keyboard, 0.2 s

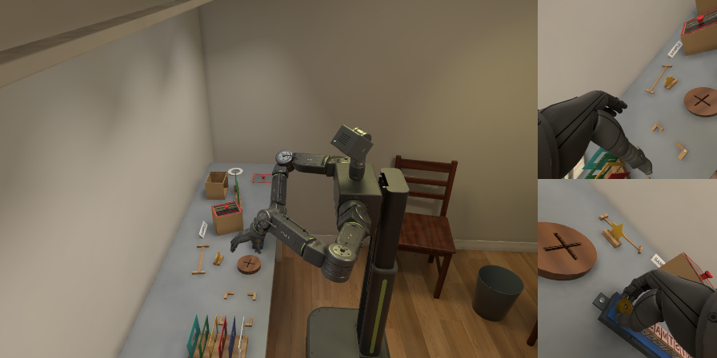R -75 1184 1421, 0 100 0, -100 0 8, 20, tips 12 24 104, 20 55 105, 5 57 105, -8 36 47, -18 35 43. L -101 951 1097, 0 100 0, 96 0 -29, 81, tips 13 10 103, 18 -89 104, 3 -90 105, -11 -90 102, -24 -88 86. Base. Camera 2079, -1 50 86, 100 2 0

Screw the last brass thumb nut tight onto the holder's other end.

R> s1 e8 x15
